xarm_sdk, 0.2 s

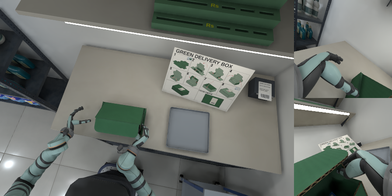R 476 -137 959, 93 26 -25, 31 -93 20, 0, tips 15 34 104, 18 45 105, 3 42 103. L 480 175 962, 65 -68 -33, -64 -73 23, 81, tips 13 10 103, 18 -89 104, 3 -90 105. Base. Camera 314 -193 1861, 34 6 -94, 19 -98 1
right.set_servo_cartesian([476.2, -137.3, 959.0, 140.6, -71.4, 56.7])
right.set_gripper_position(0)
right.move_thumb(15.1, 34.4, 103.6)
right.move_index(17.8, 44.8, 105.5)
right.move_middle(3.2, 42.5, 103.2)
left.set_servo_cartesian([480.3, 175.4, 961.5, 144.4, -66.2, -8.1])
left.set_gripper_position(850)
left.move_thumb(12.8, 10.2, 103.1)
left.move_index(17.9, -88.7, 104.1)
left.move_middle(3.0, -89.5, 105.1)
base.move(0.0, 0.0, 0.0)

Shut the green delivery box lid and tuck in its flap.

right.set_servo_cartesian([476.7, -135.8, 956.8, 141.6, -71.1, 56.1])
right.move_thumb(15.2, 67.1, 83.4)
right.move_index(14.8, 16.1, 87.0)
right.move_middle(3.8, 36.9, 100.2)
left.set_servo_cartesian([504.5, 180.8, 960.5, 124.6, -58.6, 0.6])
left.move_thumb(12.9, 10.7, 102.9)
left.move_index(17.8, -88.9, 104.0)
left.move_middle(3.1, -89.7, 105.1)
base.move(0.1, -0.1, 0.0)
